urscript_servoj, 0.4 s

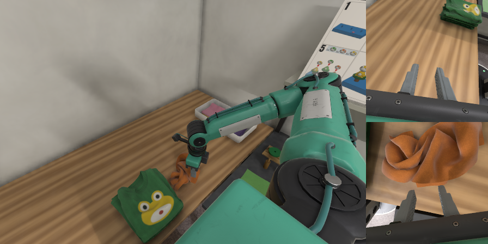R joints 84 79 -114 126 70 -68 27, 389 -386 824, -1 -1 -100, 43 -90 0, 40. L joints 93 79 -116 103 147 -50 -90, 514 345 941, 14 -81 -57, -98 -18 1, 30. Torso joints 642. Base. Head -43 40. Camera 116 -58 1443, 56 -52 -65, -68 -73 0
servoj([1.4688, 1.3721, -1.9940, 2.2009, 1.2291, -1.1788, 0.4636]) # right
rq_move(162) # right
servoj([1.6314, 1.3838, -2.0169, 1.8056, 2.5710, -0.8663, -1.5659]) # left
rq_move(185) # left
set_torso([0.642])
set_base([0.000, 0.000, 0.0000])
set_head([-0.7509, 0.7013])

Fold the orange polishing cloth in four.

servoj([1.4071, 1.3357, -2.0131, 2.1501, 1.1826, -1.1091, 0.4467]) # right
rq_move(169) # right
set_base([0.000, 0.000, 0.0002])
